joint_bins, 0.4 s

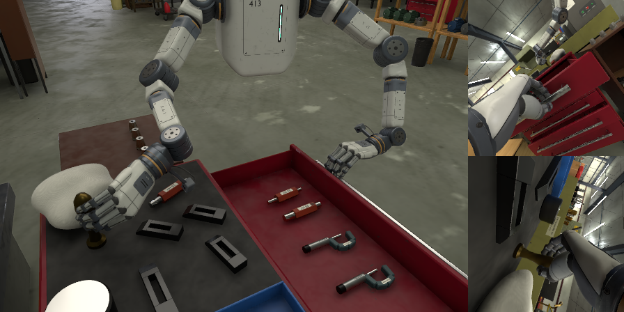R joints 45 34 -46 55 -21 -62 15, 582 -477 179, -4 -92 -39, 100 -4 -1, 26, tips 15 25 125, 21 64 126, 4 68 126, -12 71 122, -28 71 109. L joints 45 49 -108 59 20 64 28, 368 148 43, 19 -65 -74, -18 72 -67, 9, tips 16 -42 123, 22 -66 126, 4 -66 126, -12 -67 121, -27 -60 109. Torso joints 640. Camera 1109 -291 626, -83 15 -54, 19 98 -2

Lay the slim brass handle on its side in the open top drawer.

128 132 130 137 132 123 121 17 131 158 114 127 114 122 128 118 124 128 124 127 128 122 128 128 128 128 128 128 128 128 0 128 128 128 128 128 128 128 128 128 128 128 128 128 128 128 128
